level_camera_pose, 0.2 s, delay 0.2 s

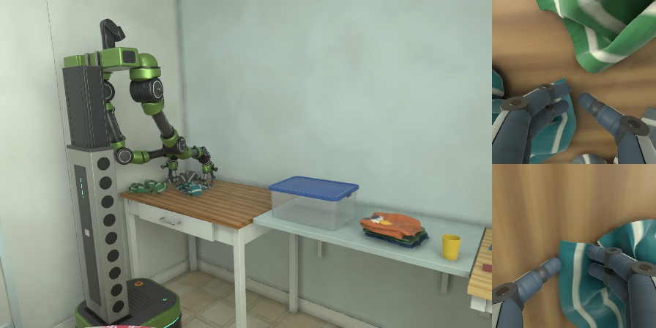R -264 603 2312, -1 100 -2, -57 -2 -82, 31, tips 0 -24 145, 12 24 147, -12 24 147. L -498 580 2319, 3 100 -4, -63 5 77, 10, tips 0 14 146, 12 -13 147, -12 -13 147. Base. Camera 1400, 0 20 98, 100 2 0
R434651828499600498443498418031t500500500i500500500m500500500 L375645830503600496437505577010t500500500i500500500m500500500 B500500500

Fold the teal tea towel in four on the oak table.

R434652828498600498443497418000t500520493i500484495m500483495 Li500499500
